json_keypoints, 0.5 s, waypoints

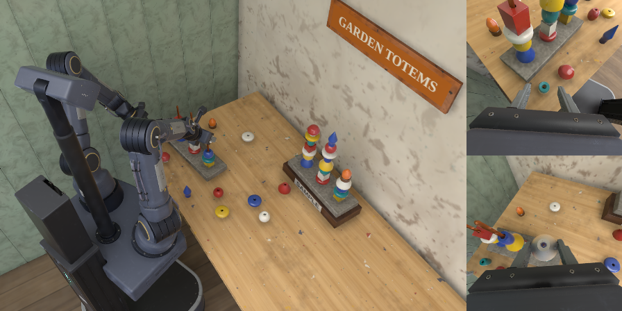R 469 -43 199, 62 10 -78, 15 -99 0, 53. L 411 226 75, 26 -57 -78, -91 -42 0, 55. Base. Camera -353 -837 1428, 50 40 -76, 62 -78 0
{"right": {"points": [394.8, -54.3, 292.7, 463.9, -7.0, 199.4, 475.1, -78.7, 199.5]}, "left": {"points": [379.5, 294.5, 167.7, 376.5, 209.9, 74.7, 445.1, 241.2, 74.5]}, "base": [0.0, 0.0, 0.000]}

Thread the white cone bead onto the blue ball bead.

{"right": {"points": [394.6, -54.3, 293.0, 464.6, -11.8, 199.7, 474.2, -73.9, 199.8]}, "left": {"points": [377.8, 299.2, 155.8, 375.5, 214.4, 62.9, 443.9, 246.2, 62.7]}}
